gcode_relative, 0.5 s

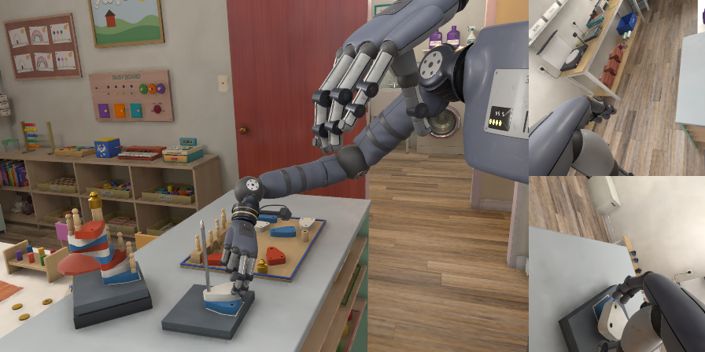R 572 -280 65, 40 6 -91, 11 99 12, 62, tips 15 8 124, 23 85 125, 7 86 125, -10 40 63, -22 40 58. L 519 178 466, 0 0 -100, -100 0 0, 96, tips 15 12 123, 21 -106 124, 4 -106 125, -13 -107 122, -28 -104 102. Base. Camera 760 546 541, -30 -92 -26, -95 32 -5

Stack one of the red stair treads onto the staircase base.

T1 G91 G1 X-0.7 Y-4.0 Z15.5 A-0.5 B1.0 C-5.7 S61.9
T1 M100 (ring) 0.1 -0.5 2.7
T1 M100 (little) 0.6 -1.5 2.2
